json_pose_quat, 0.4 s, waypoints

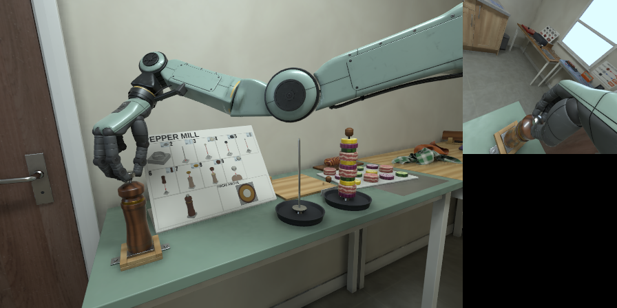R 810 136 207, 0 0 -100, 23 97 0, 15, tips 19 37 148, 31 72 150, 7 72 149, -14 51 68. Base. Camera 404 488 325, 40 -90 -19, -92 -39 -6
{"arm": {"position": [0.810, 0.136, 0.207], "rotation": [0.002, -0.117, -0.993, 0.000], "gripper": 0.015, "thumb": [0.019, 0.037, 0.148], "index": [0.031, 0.072, 0.150], "middle": [0.007, 0.072, 0.149], "ring": [-0.014, 0.051, 0.068]}, "base": [0.000, 0.000, 0.000]}

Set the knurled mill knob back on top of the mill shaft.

{"arm": {"position": [0.810, 0.136, 0.204], "gripper": 0.001, "thumb": [0.021, 0.050, 0.145], "index": [0.030, 0.064, 0.147], "middle": [0.007, 0.067, 0.148]}}
